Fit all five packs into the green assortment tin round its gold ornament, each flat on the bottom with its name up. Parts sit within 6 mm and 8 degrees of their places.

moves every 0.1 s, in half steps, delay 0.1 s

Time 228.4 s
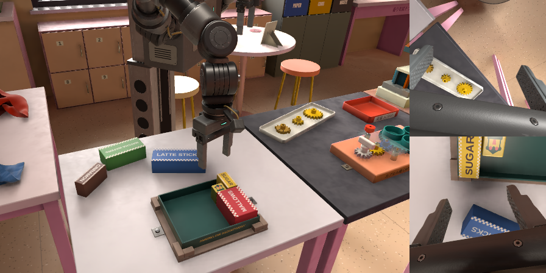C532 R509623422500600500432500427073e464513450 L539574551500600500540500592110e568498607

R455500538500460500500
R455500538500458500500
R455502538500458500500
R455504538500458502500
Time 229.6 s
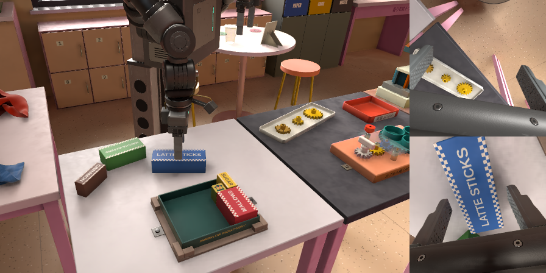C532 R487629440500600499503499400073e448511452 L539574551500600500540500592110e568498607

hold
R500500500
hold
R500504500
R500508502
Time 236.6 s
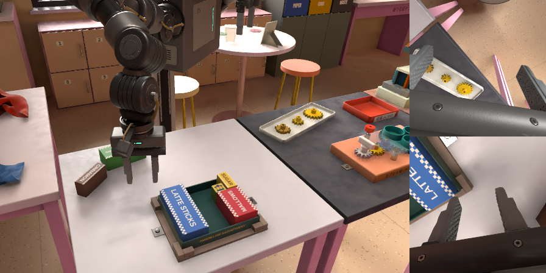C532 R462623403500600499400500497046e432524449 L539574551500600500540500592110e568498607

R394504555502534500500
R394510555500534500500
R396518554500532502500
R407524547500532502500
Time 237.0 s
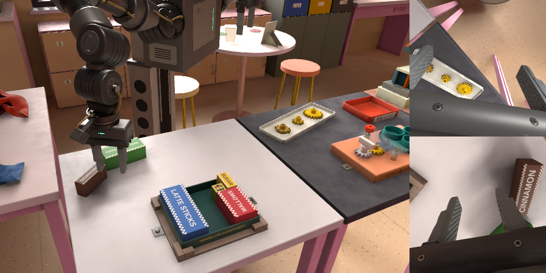C532 R442625413500600499402500520046e416522459 L539574551500600500540500592110e568498607

R424526539502532502500
R447520527500528500500
R466514517500520500500
R483506508500512500500
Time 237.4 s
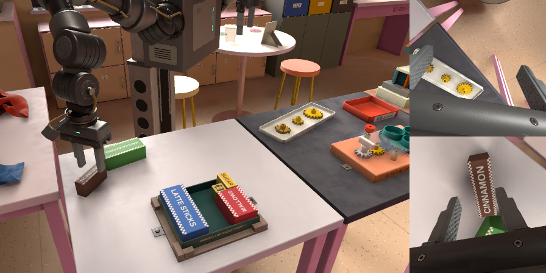C532 R432629418500600499407501536046e409522464 L539574551500600500540500592110e568498607

hold
hold
hold
R502506502
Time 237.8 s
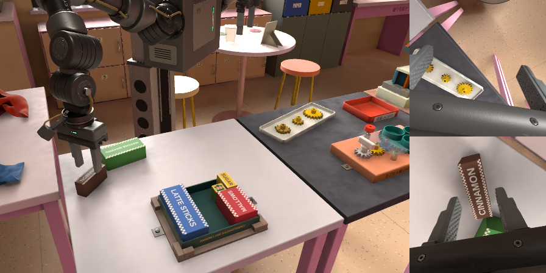C532 R432629418500600500407500538046e409522464 L539574551500600500540500592110e568498607

R502512502500498502500
R502524502
R502530500
R502528500
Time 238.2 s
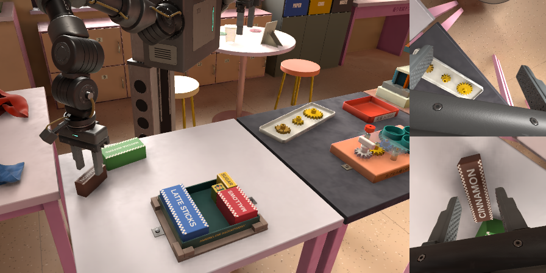C532 R432633419499600500407499537046e409524462 L539574551500600500540500592110e568498607

R500520500500500500480
R500512500
hold
R500500500
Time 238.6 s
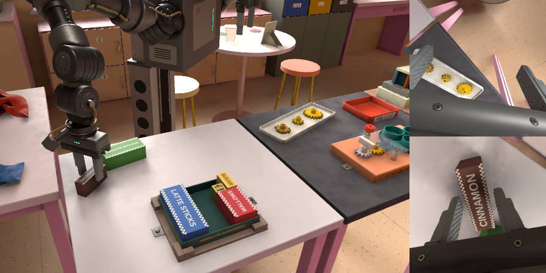C532 R432636418499600500407499537028e409526461 L539574551500600500540500592110e568498607

hold
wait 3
R500492500
R500484500
R500470502
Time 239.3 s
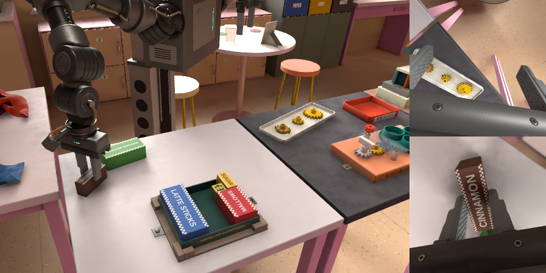C532 R432635418499600500407499537028e409525461 L539574551500600500540500592110e568498607

R500458502
R502448502
R508446499500504498500
R524448499500512498500
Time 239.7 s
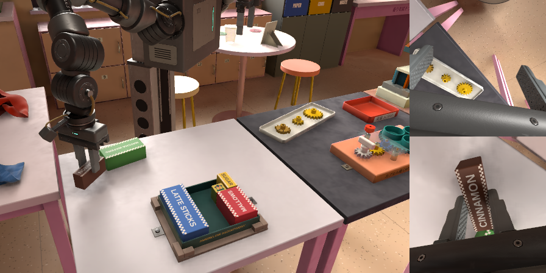C532 R433626418500600500407500537028e409520465 L539574551500600500540500592110e568498607

R544450494500522500500
R569460491500526500500
R591474488500528500500
R609488485500530500500
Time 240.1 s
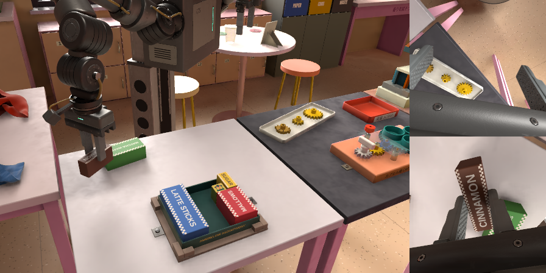C532 R442618417500600500413500549028e414518463 L539574551500600500540500592110e568498607

R615496484500530500500
R619500484500530500500e563524447
R619500486500530500500e570524448
R617500486500530498500e576524451
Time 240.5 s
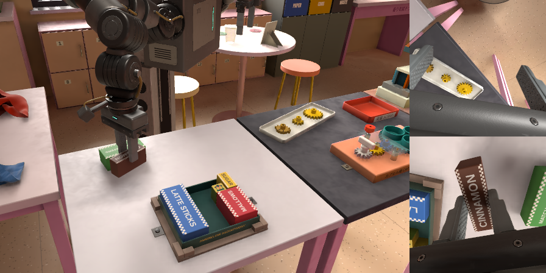C532 R464618414499600500425500566028e426522453 L539574551500600500540500592110e568498607

R619500486500530498500e581520457
R617502484500528498500
R615506484500528498500
R603510486500530498500
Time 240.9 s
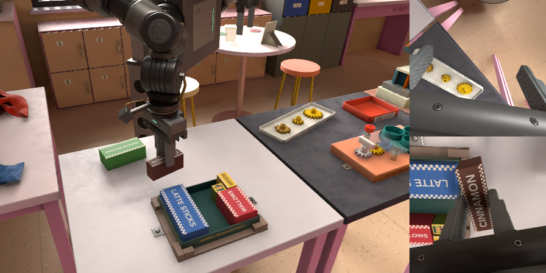C532 R487618411499600500440500580028e443525445 L539574551500600500540500592110e568498607

R587512490500530498500
R562510494500524498500
R540506495500516498500
R518502498500510500500
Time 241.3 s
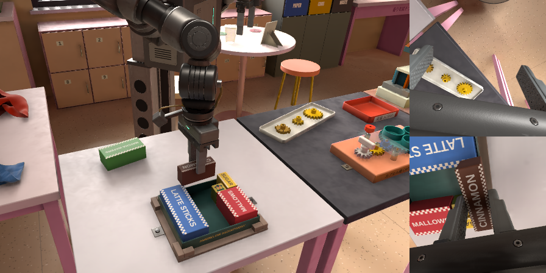C532 R503621409500600500456500590028e455527442 L539574551500600500540500592110e568498607

hold
hold
hold
hold
hold
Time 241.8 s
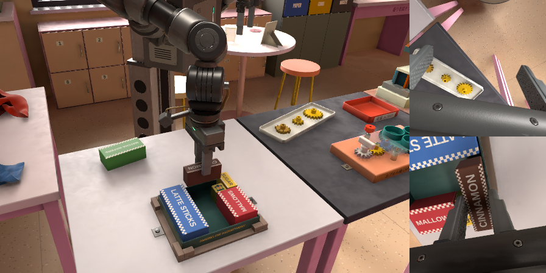C532 R504621409500600500458500591028e457527442 L539574551500600500540500592110e568499607

hold
R498498500
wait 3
R502506502
R504512501
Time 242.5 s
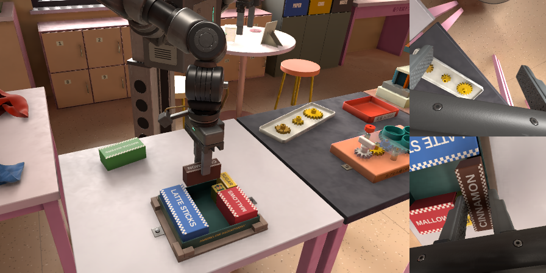C532 R503621409500600500458500591028e456527442 L539574551500600500540500592110e568499607

R502520502500498498500
R500524500
R498530500
R500530500
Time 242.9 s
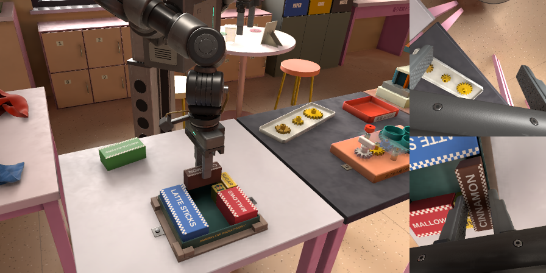C532 R504625409501600500457500590028e456529441 L539574551500600500540500592110e568499607

R502532500
R502530500
R500528500
R500522500
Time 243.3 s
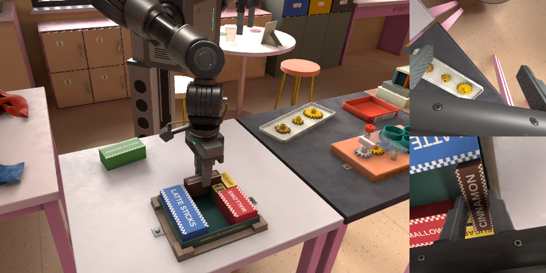C532 R504631409500600500457500590028e457533440 L539574551500600500540500592110e568499607

R498516500
R500508502498500500507
R500502502
hold
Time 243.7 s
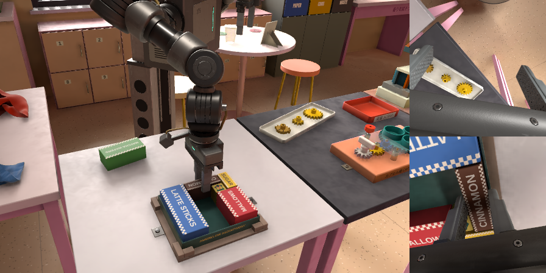C532 R504634409500600499457501590028e458534439 L539574551500600500540500592110e568498607

hold
hold
hold
R500494500
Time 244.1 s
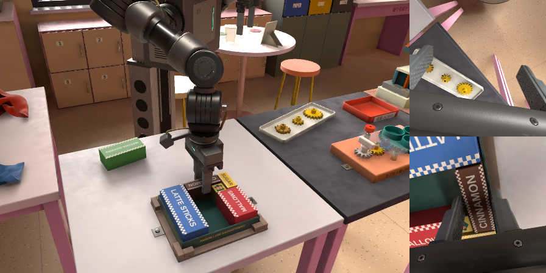C532 R504634409500600499457501590035e458534439 L539574551500600500540500592110e568499607

R500486500
R500474500
R496464503500500500509
R487460510
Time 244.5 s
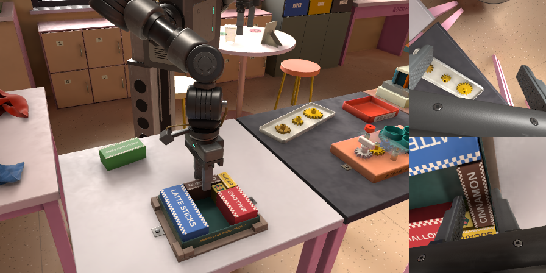C532 R504630409500600499457501590035e457531440 L539574551500600500540500592110e568499607

R472460520500496500524
R450468533
R430476546500494502515
R415488558502494502500
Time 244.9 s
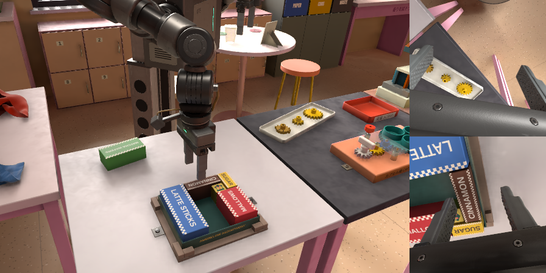C532 R495623414501600499455501589073e445530443 L539574551500600500540500592110e568499607

R406494563500492502500e395504528
R400500568500492500500e396492540
R399500570500492502500
R397502573502494502500
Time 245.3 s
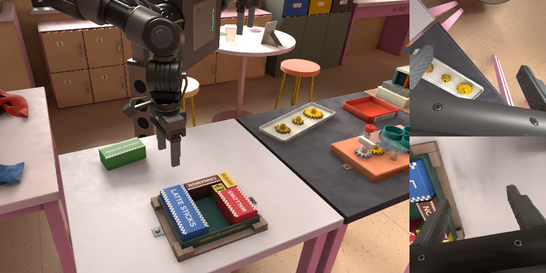C532 R477623427501600499450501587073e425528450 L539574551500600500540500592110e568498607

R397504571502494502500
R400510568502494500500
R402516566500492500500
R413524560500492502500
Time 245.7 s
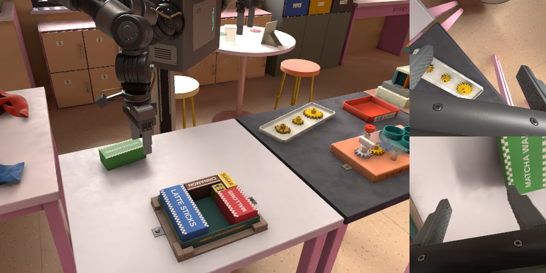C532 R458625440501600500446501584073e410522463 L539574551500600500540500592110e568498607

R426526550500494502500
R450522535502496502500
R467514523502496500500
R485506510
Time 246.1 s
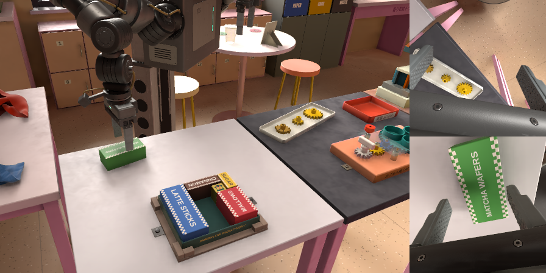C532 R447629448500600500443500582073e403521470 L539574551500600500540500592110e568498607

hold
hold
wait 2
R500506500
R500512500
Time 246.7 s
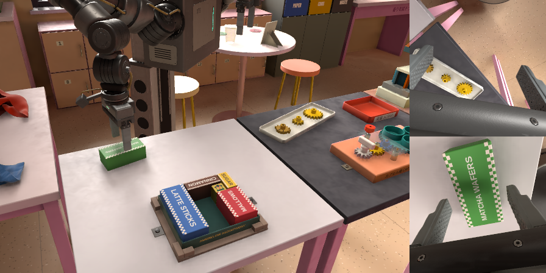C532 R446629448500600500443500582073e403521470 L539574551500600500540500592110e568498607

R500518500
R500520500
R500518500
R500514500
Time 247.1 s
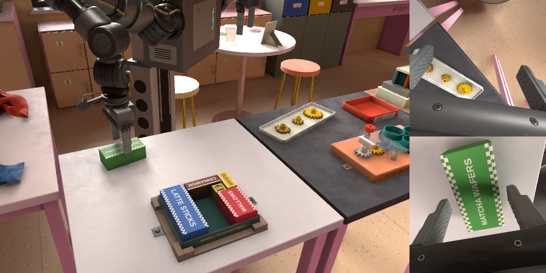C532 R446633448500600500443500582073e403524468 L539574551500600500540500592110e568498607

R500508500
hold
hold
R500500500500500500483
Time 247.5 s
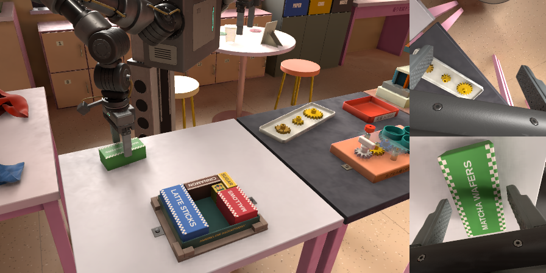C532 R446634448500600500443500582073e403524467 L539574551500600500540500592110e568498607

hold
hold
hold
hold
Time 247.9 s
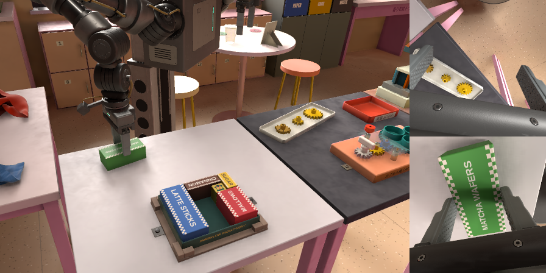C532 R446634448500600500443500582058e403524467 L539574551500600500540500592110e568498607

hold
R500492502
R502484500498498500500
R507470495498492500500
R515458488500484500500
R529450476500472500500
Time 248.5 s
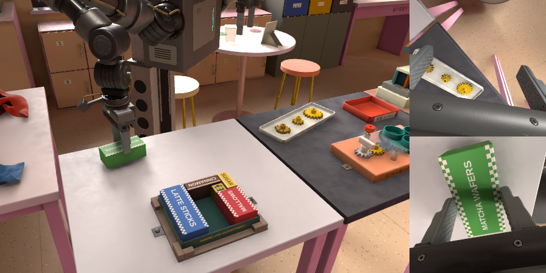C532 R447631448500600500440500580058e404522469 L539574551500600500540500592110e568498607

R541446462500464502500
R557448448500460500500
R568450436500458500500
R571462432500458500500
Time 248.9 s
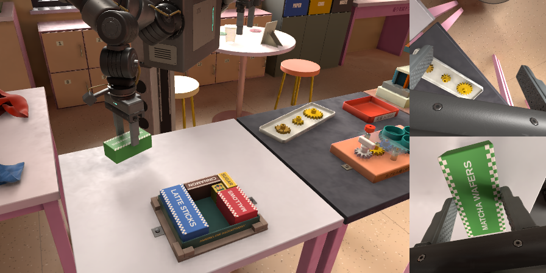C532 R455620439500600500423500564058e411519465 L539574551500600500540500592110e568498607

R574472433500458500500
R574486433500460500500
R575494431500460500500
R573500431500460500500
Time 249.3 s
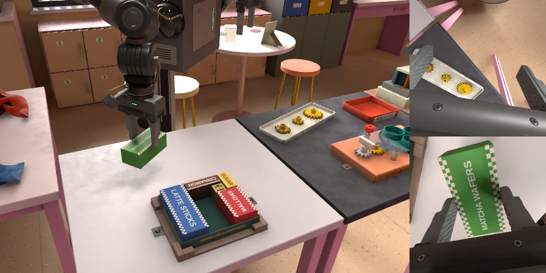C532 R471616425499600500407499537058e424521455 L539574551500600500540500592110e568498607

R573500431500458498500
R573498431498458498500
R573498431498458500500
R575498431498458500500
